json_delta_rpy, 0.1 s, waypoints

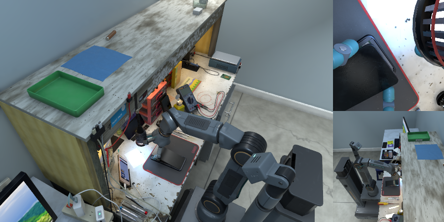R 413 -30 799, 32 1 -95, 50 -85 15, 81, tips 0 -50 147, 38 23 146, -43 25 147. Camera 93 568 1689, 30 -67 -68, -89 -45 4

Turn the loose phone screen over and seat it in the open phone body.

{"arm": {"position": {"x": 1.5, "y": 0.6, "z": -2.9}, "rotation": {"roll": -0.2, "pitch": 0.1, "yaw": -0.3}, "grip": 0.46, "thumb": {"thumb_x": 0.0, "thumb_y": 2.1, "thumb_z": -0.2}, "index": {"index_x": 0.3, "index_y": -0.6, "index_z": -0.1}, "middle": {"middle_x": 2.7, "middle_y": -3.4, "middle_z": -0.1}}}
